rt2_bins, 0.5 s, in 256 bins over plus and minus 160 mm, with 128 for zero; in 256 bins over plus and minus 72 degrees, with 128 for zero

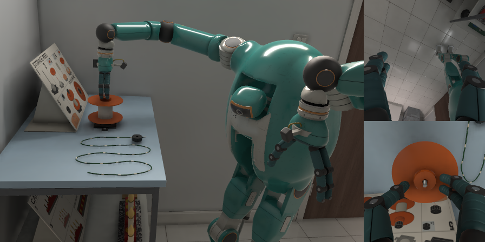R 460 -469 138, 0 0 -100, 41 91 0, 55, tips 0 -37 145, 12 35 147, -12 35 147. L 315 364 185, 0 0 -100, 0 -100 0, 126, tips 0 75 145, 12 -74 147, -12 -74 147. Base. Camera 897 756 554, -52 -77 -37, -85 52 9

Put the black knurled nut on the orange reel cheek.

0 81 162 151 127 128 146 144 128 128 128 128 128 128 128 128 128 128 128 128 128 128 128 0 128 128 128 128 128 128 128 128 128 128 128 128
